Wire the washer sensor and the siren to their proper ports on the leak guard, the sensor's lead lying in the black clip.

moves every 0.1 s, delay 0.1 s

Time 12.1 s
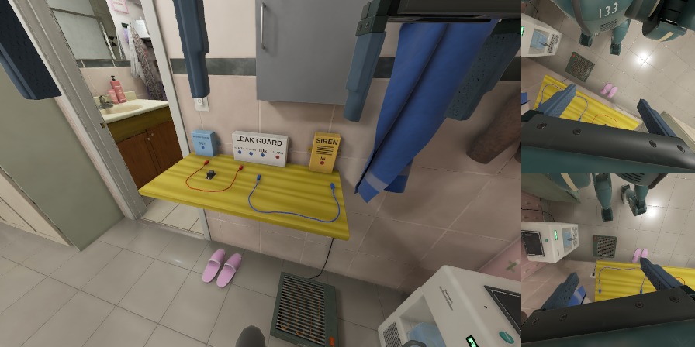C533 R537512298500600499400500497110e596483260 L470505286500600499400500497110e406476256

hold
B501501499
B503504496
B506508492
B510512488
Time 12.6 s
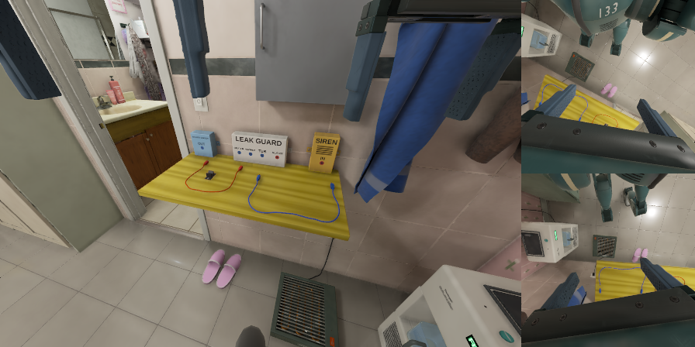C533 R537512298500600499400500497110e596483260 L470505286500600499400500497110e406476255

B513516485
B516520482
B519523478
B521526475
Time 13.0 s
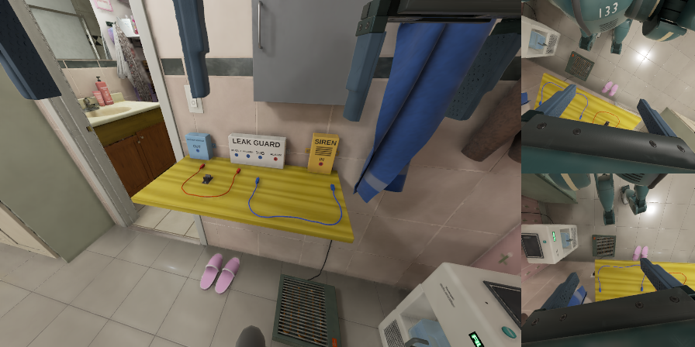C533 R537512298500600500400500497110e597483260 L470505286500600499400500497110e407476254

B523528473
B525531470
B527533468
B529534467
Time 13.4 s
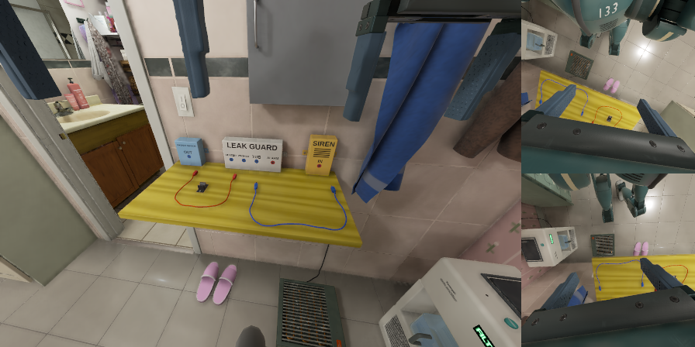C533 R537512298500600499400500497110e597483260 L470505286500600499400500497110e407476253

B530535466
B530536465
B530537464
B530536464
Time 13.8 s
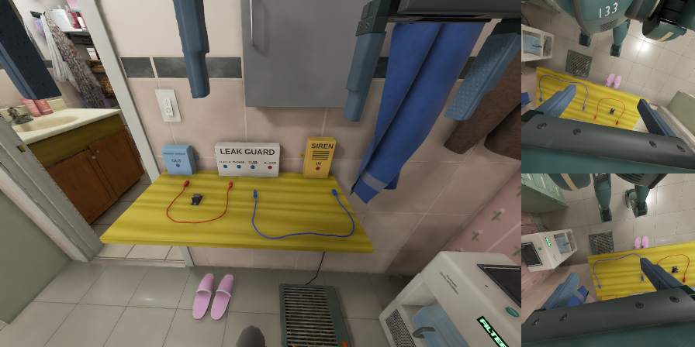C533 R537512298500600499400500497110e598483260 L470505286500600499400500497110e408476253

B530536465
B529535466
B528534468
B527532469
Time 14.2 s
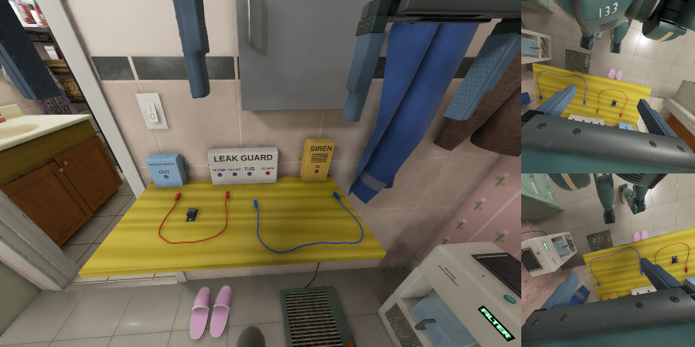C533 R537512298500600499400500497110e598483260 L470505286500600499400500497110e408476253

B525529471
B522527474
B519524477
B517521479
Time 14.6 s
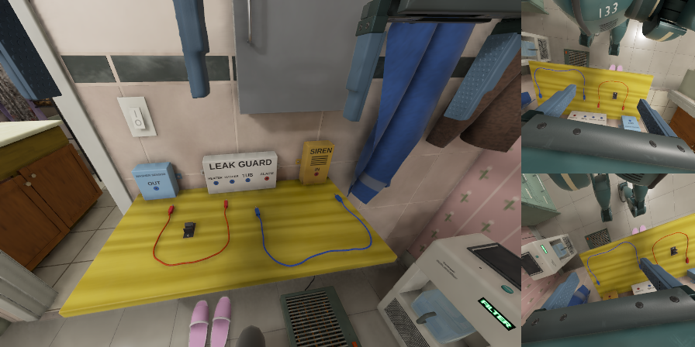C533 R537512298500600499400500497110e597483260 L470505286500600499400500497110e407476254

B515518483
B512514487
B508510490
B504506493
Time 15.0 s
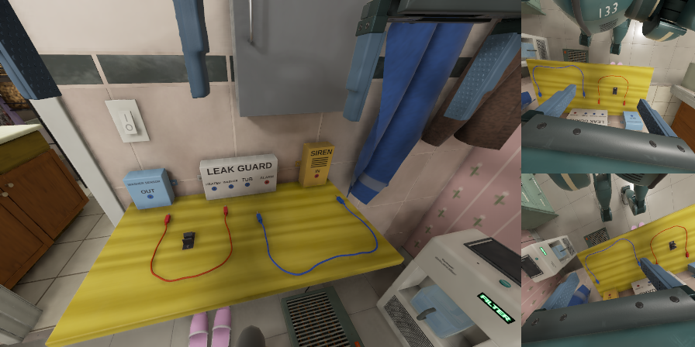C533 R537512298500600499400500497110e597483260 L470505286500600499400500497110e407476255

hold
hold
hold
hold
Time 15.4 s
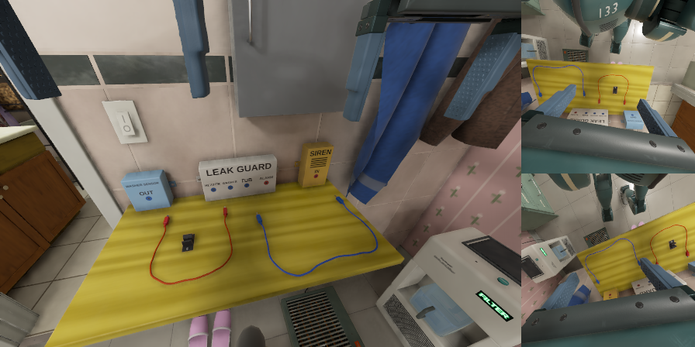C533 R537512298500600499400500497110e596483260 L470505286500600499400500497110e406476256

hold
R493507505502500500460 L495508505502499500460
R484516511503499500460 L490518511503499500460
R475525517505498500460 L484527519505498501460
R470530520506498501460e486497513 L481533523506498501460e481512501
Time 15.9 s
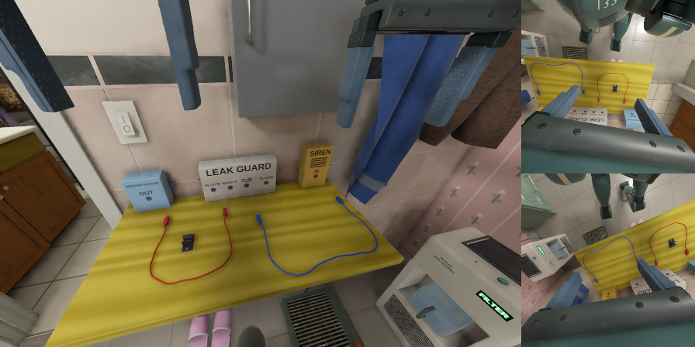C533 R534515300500600502400500496095e594483262 L467508288500600502400500496095e403478256

R468532522507498501460 L479536524507498501460e479514500
R467533522507498501460 L478537524507497501460e479516502
R467534523507498501464 L478538525507497501464e480516503
R467534523508499502500 L478538525507497501500e481516502
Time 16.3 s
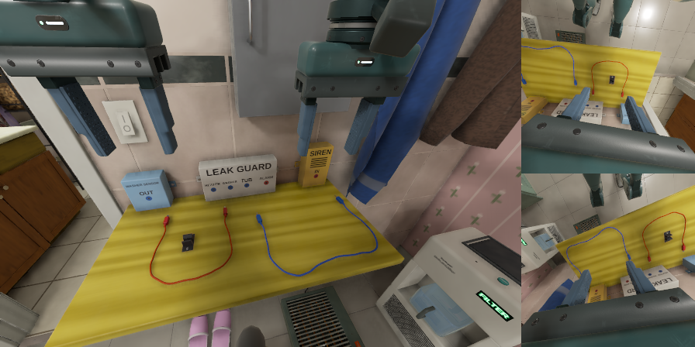C533 R520529310499599512400500493059e587481269 L459524298498599512400499492059e395484257

R467534523508499502500 L478537525508498501500e482517502
R466533523507498501500 L478537525508498501500e484518503
R466533523507498501500 L478538525507497501500e485518503
R467533523508498501500 L477538525507497501500e486518503
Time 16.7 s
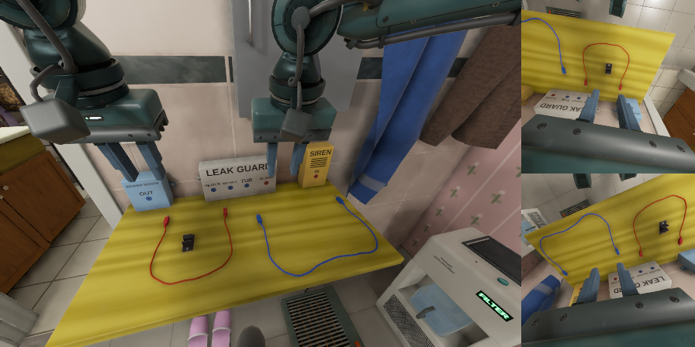C533 R505544320498597522400500491032e575481278 L449541310496597523401499488032e387492259

R467533523508498502500 L478537525508497502500
R466533523508498502500 L478537524508497502500
R467533523507498501500 L478537524507498501500
R466533523508498501500 L477537525507498501500e486528507
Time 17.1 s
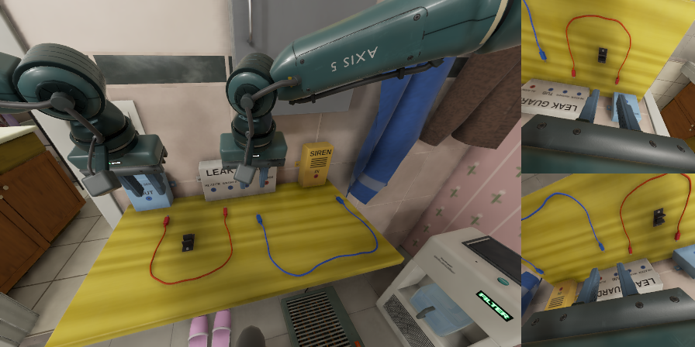C533 R491559330495594533401499488032e560485286 L440558321493594533401499484032e381500261

R467534524509498501500 L478538525509497501500e486533509
R468534524509498501500 L479538524510496501500e488532508
R472536523507499501500 L483539522507498501500e491530509
R478538521504499501500e473528516 L486540519e496527510
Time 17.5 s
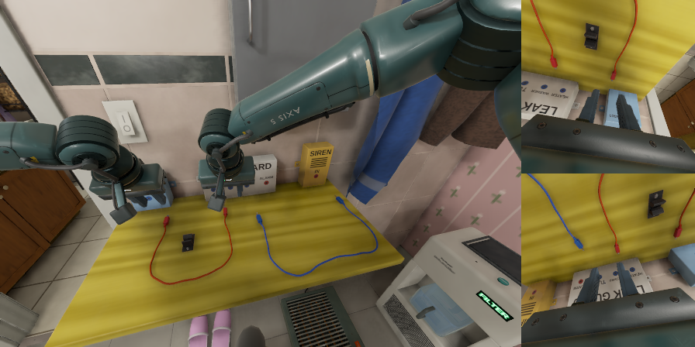C533 R477574340494590544401501484032e543492292 L430575332491589544402500479032e375513264

R486537517e488534520 L490537516e499520511
R494534514e498535520 L495532512e502514511
R498526510e500526514 L498524508e502513510
R499518507e501518510 L499516505e501514505
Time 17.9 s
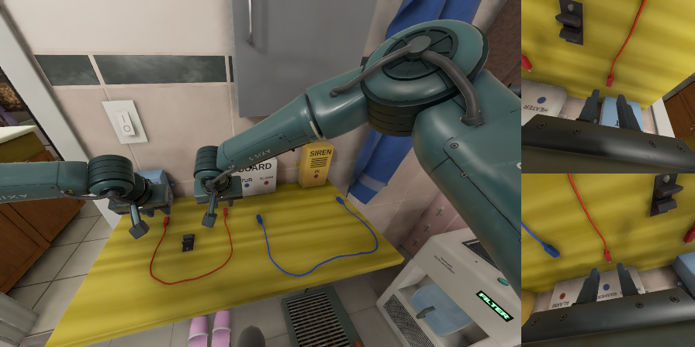C533 R470590348493588547401501483032e536505300 L426591339490588546402500479032e374522269

R499509503e501510505 L499508503e499510503
hold
hold
hold
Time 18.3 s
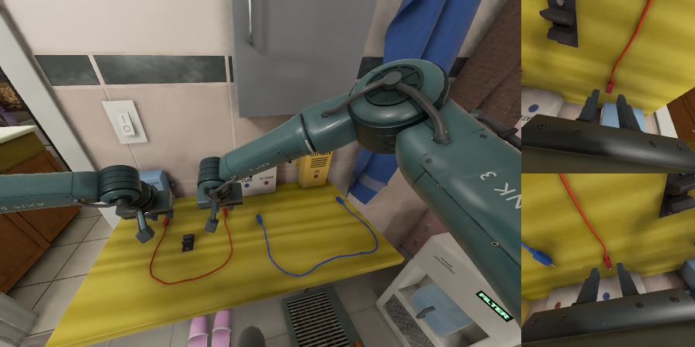C533 R469596349492588547401500483032e536511303 L426596340490588546402500479032e374526270

hold
R500504504 L499504501
R499508508501499500500 L498509503
R499510509501498500500 L498512505500501500500
R499511507e502514506 L499511504
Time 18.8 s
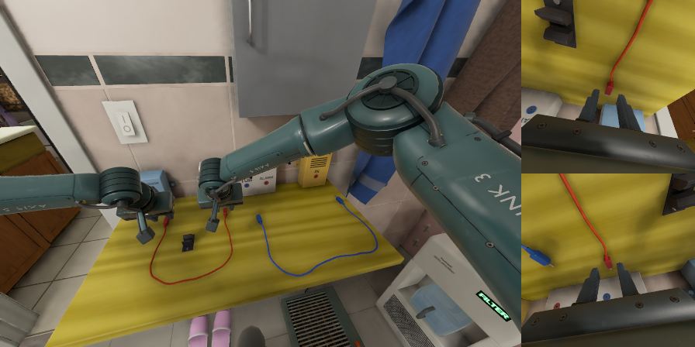C533 R469597351492588547401501483032e535512304 L425597341490588546402500479032e374527271

R499511505e503515506 L499511503
R499510503e502513505 L499510502
R500506501 L500506501
hold
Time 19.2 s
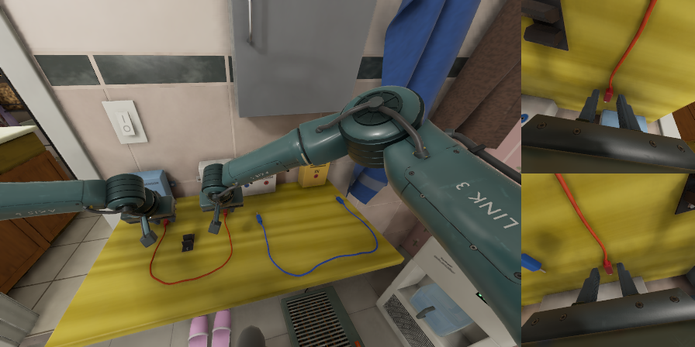C533 R469602354492588548402501482032e536518306 L425602342491588546402500480032e375528272

R500500500
hold
R500500500500500500468 L500500500500500500468
hold
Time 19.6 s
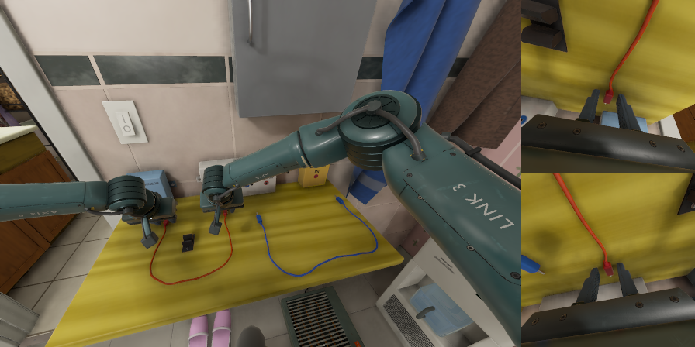C533 R469602354492588548402501482031e536519306 L425603343491588546402501480032e375529272

hold
hold
hold
hold
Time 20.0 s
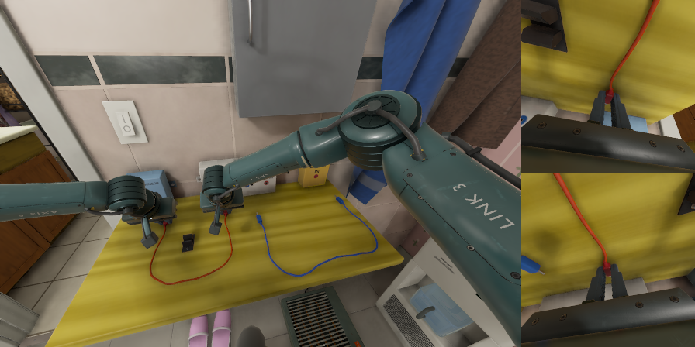C533 R469602354492588548402501482012e536519306 L425603343491588546402501480012e375529272

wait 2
R500490500 L500490500
R500479500 L500479500
R500467499 L501468499
R501458500 L500460500
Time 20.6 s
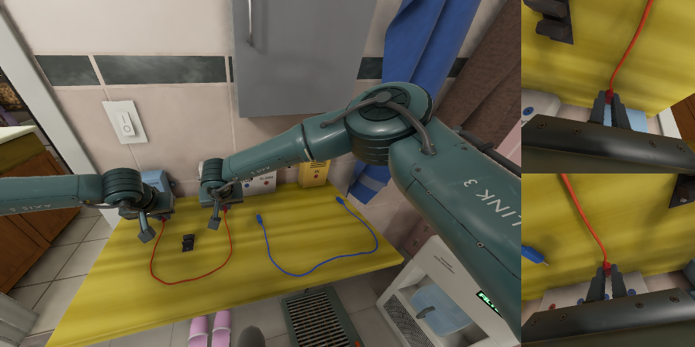C533 R469596354492588548402501482012e537516306 L425597343491588547402501480012e374527271

R504454500 L503454500
R509454501 L508454501e504480497
R521461504 L519461504
R534472507500499500500 L531469507
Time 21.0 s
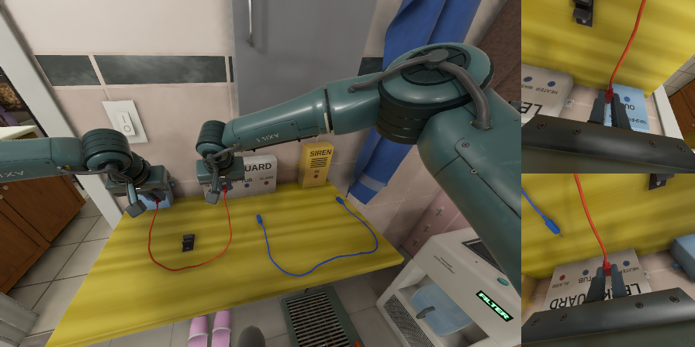C533 R472576354492588548402501482012e543507303 L427577343491588547402501480012e375520269

R542485510 L541482509
R546494511e539493495 L546493511
R548499511 L547499511
R548500511 L547500511e537490528
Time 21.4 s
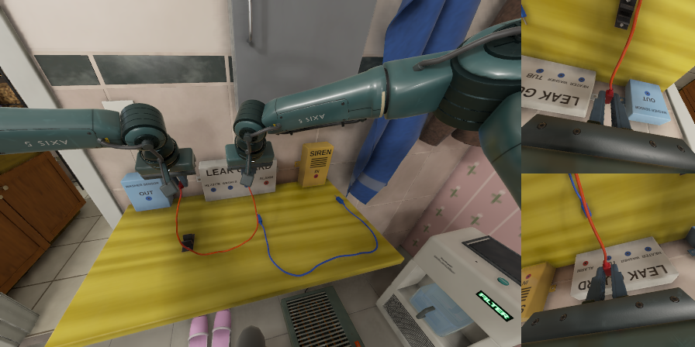C533 R491570358491587548402500481012e559502301 L446570347490588546402500480012e386513279

R548501511 L548500510e538491525
R548500511 L547500510e539494523
R549500511 L547500511
R548500511 L547500510
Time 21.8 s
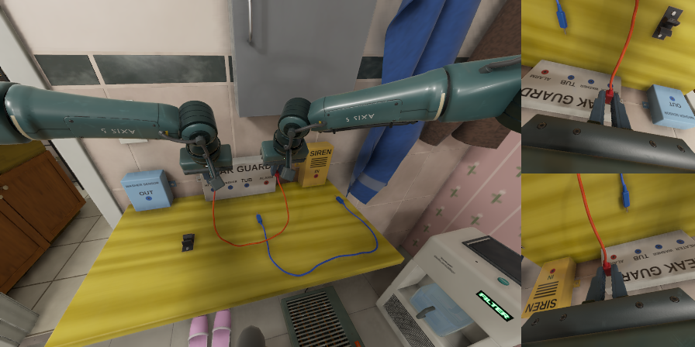C533 R512570362491588547402500481012e576503297 L466570351490588546402500480012e403509291

R548500511500499500500 L547500510
R548500511e531507486 L547500510
R548500511 L547500510501500499500
R547501511500500499500 L546502510
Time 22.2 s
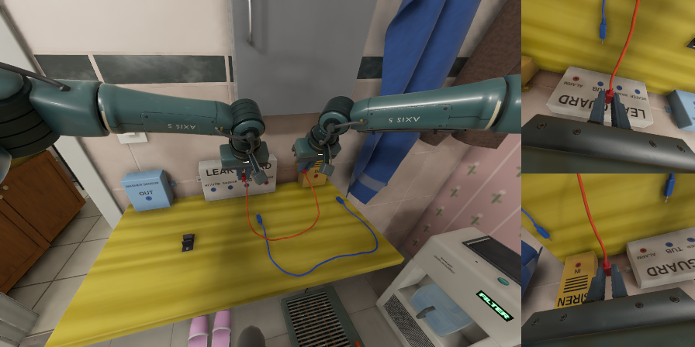C533 R534570367490588547402500480012e591507292 L488570355490588546402500480012e423510299

R546508511 L544509512
R542516512 L540517512500500500500
R529528512 L526529511
R514537512e504523507 L512538510
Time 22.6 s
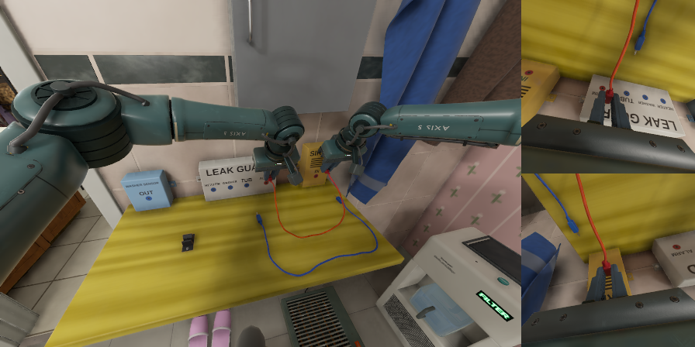C533 R553576372490588547402500480012e602513287 L506576360490589546402500479012e442515303

R503538511 L502537510
R499531511 L499530510
R497519512 L497518512
R497508513 L496508512
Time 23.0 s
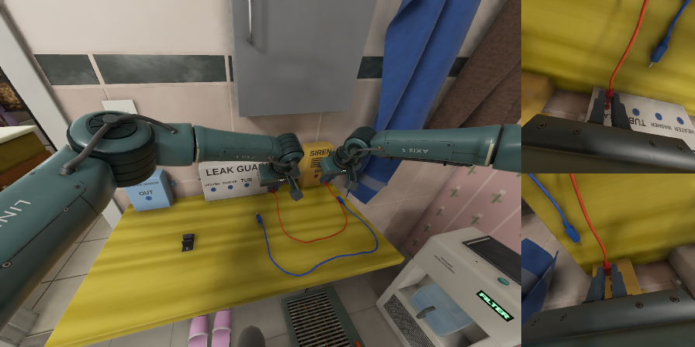C533 R555590376491588547402501480012e602521291 L507591364491588546402501479012e447524305

R497502508 L497502508
hold
hold
hold
L500500500
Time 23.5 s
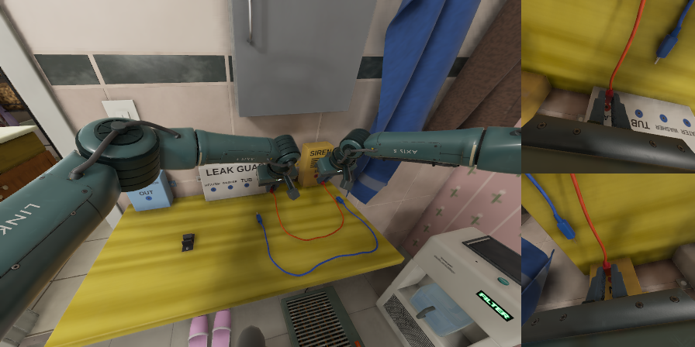C533 R554592379491588547402501480012e599523294 L506592367491588546402501479012e448526305

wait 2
R499500503 L497500504
R498500506 L495501507
R498500507 L495501508
R498500506 L497500506
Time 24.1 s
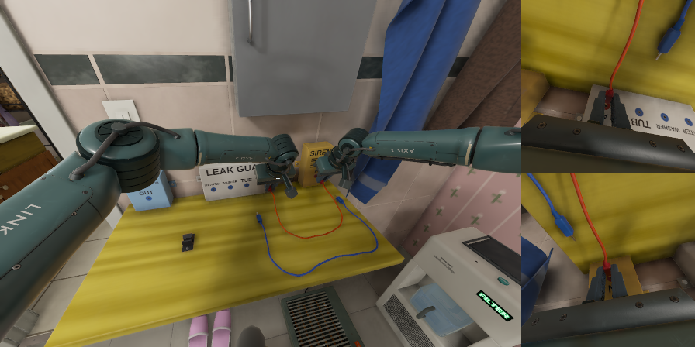C533 R553592381491588547402501480012e598523294 L505592369491588546402501479012e448527305

R499500505 L498499505
R499500505 L499500504
R499499505 L499500504
R499499506501500500500 L497500506501500500500
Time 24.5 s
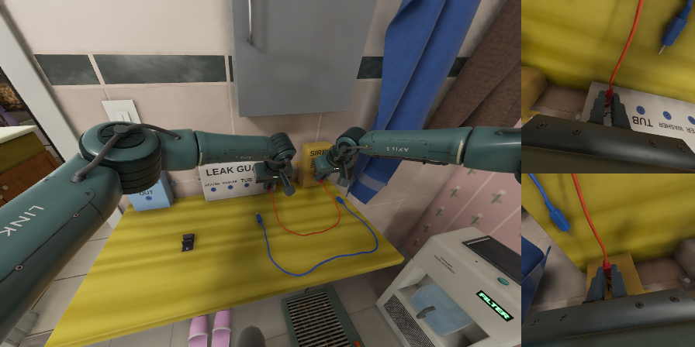C533 R553592383491588547402501480012e596524296 L504592371491588546402501479012e448528306

R498499509502500501500 L494499509502500500500
R498499513503500501500 L492499513502500501500
R498499514 L491499516502499501500
R498499515 L490499518
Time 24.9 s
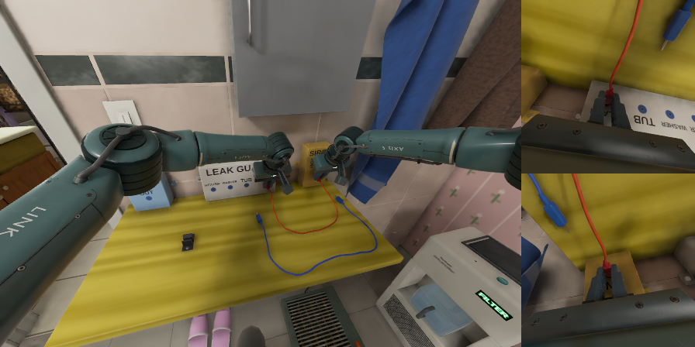C533 R552592386490588547402500479012e595525298 L504592374492589546402501480012e448529306

L491499515
L491499515504499501500
hold
hold
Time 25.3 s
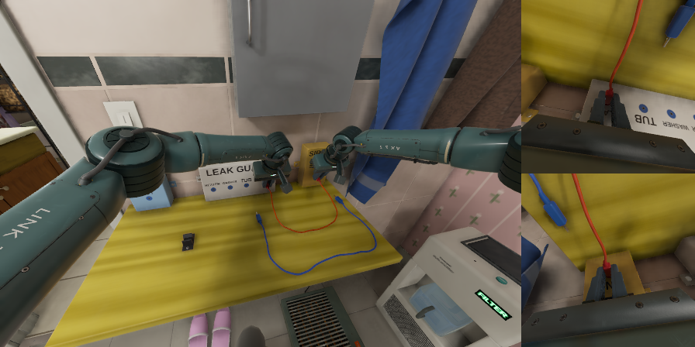C532 R552592386490588546402500479012e593526299 L504592375492588546402501480012e448530307

R499500509502500500500 L494499510502499501500
R500500504501500500500 L497500504501500500500
R500500501 L499500501501500500500
R500500499 L500500499
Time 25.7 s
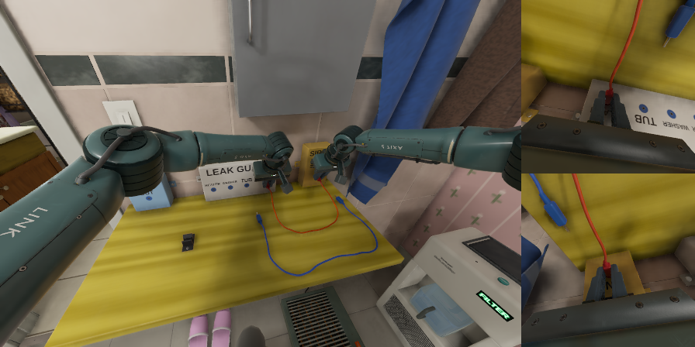C533 R552592385491588546402500479012e594525298 L504592374492589546402502481012e448529306

R500500499 L500500499
hold
R500500499499500500500
hold
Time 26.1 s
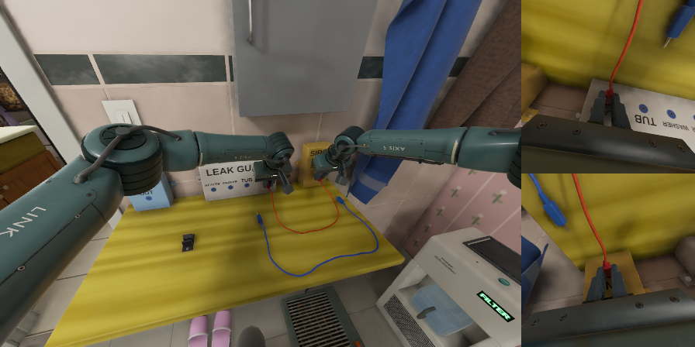C533 R552592385490588547402501479012e595525297 L504592373492588546402501480012e448528306

hold
R500500500500500500500
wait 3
R501500499500500500512 L501500498500500500512
hold
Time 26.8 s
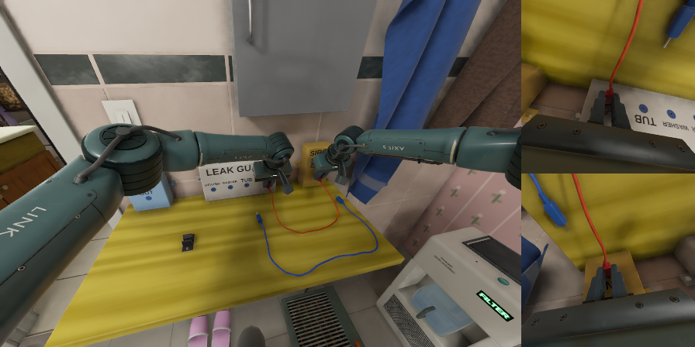C533 R552592385490588547402500479012e595525297 L504592373492588547402501480012e448528306

L501500499
hold
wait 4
R500500501
R499500501
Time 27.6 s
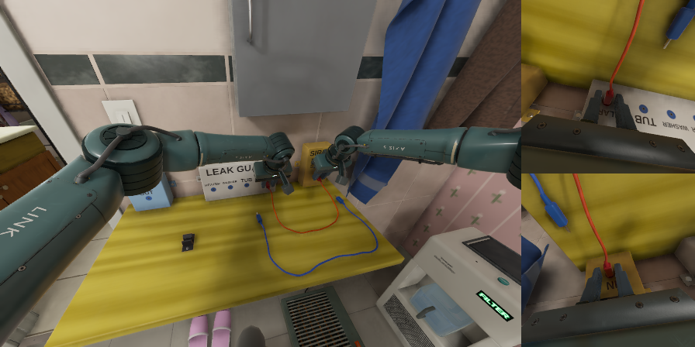C533 R553592385490588546402500479024e595525297 L504592373492588547402501480024e448528306

hold
hold
hold
R501493496500500500508 L501492496500500500508
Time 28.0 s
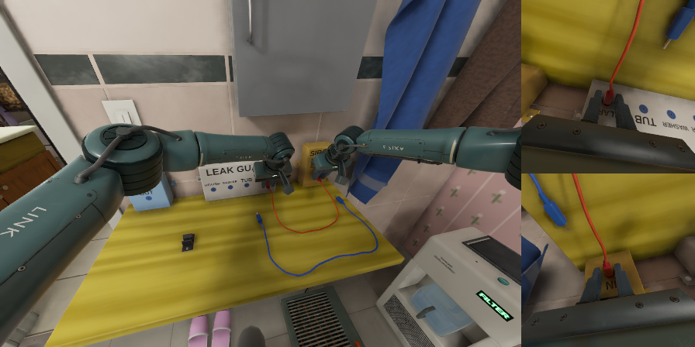C533 R552592385490588546402500479024e595525297 L504592373492588547402501480024e448528306

R502485491 L502483491
R505476484 L502474483
R508473479 L501471475
R515477473 L498477465500499500500
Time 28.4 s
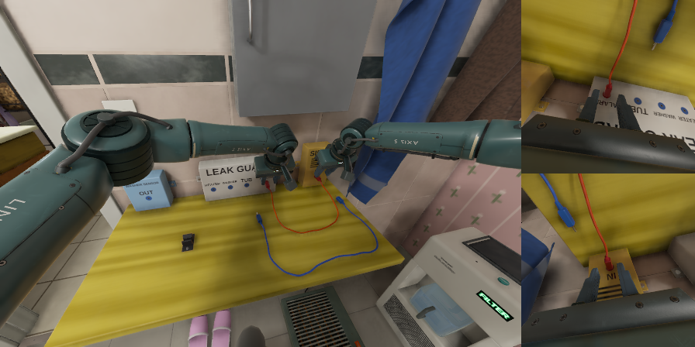C533 R554584380490588547402500479032e598522294 L505584368492588547402501480032e446524305

R522486468 L494487458500498500500
R527496467 L491496455499497500500
R528504469e527503469 L489503456499497500500
R524516477500501499500e520507477 L489514461499497501500
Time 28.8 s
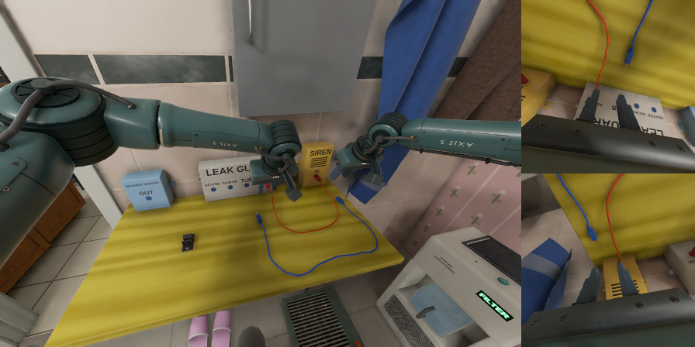C533 R563579366490588547402500479032e610520282 L502579349491588546403501477032e438514302

R517525486 L489523470
R509529497 L492529487
R502527505 L495529501
R499522507 L498525506
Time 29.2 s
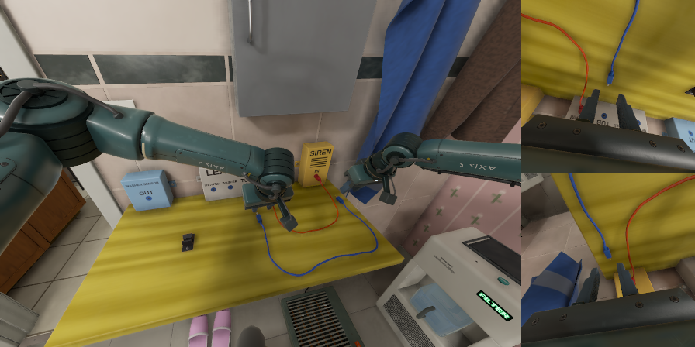C533 R570589361491588547402501480032e616524275 L497589339489588546403500475032e433514302

R498515505e498509506 L499517506
R499507502e500509503 L499508503
L500502501
hold
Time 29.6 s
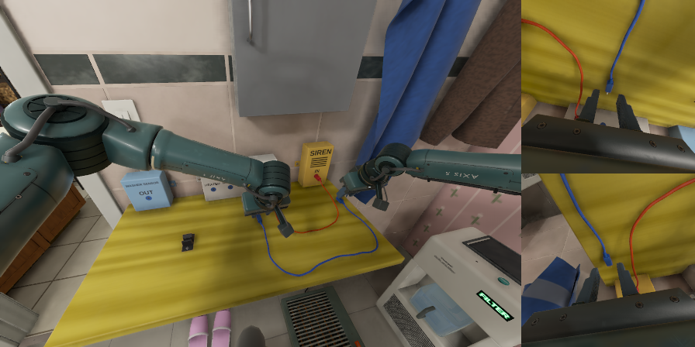C533 R569595363491588547402501480032e615528278 L497595341489588545403500475032e434519304

hold
hold
R499505503500497500500 L499505502500498500500
R499509505500495500500 L498510504
R498512505500494500500 L498512504500498500500
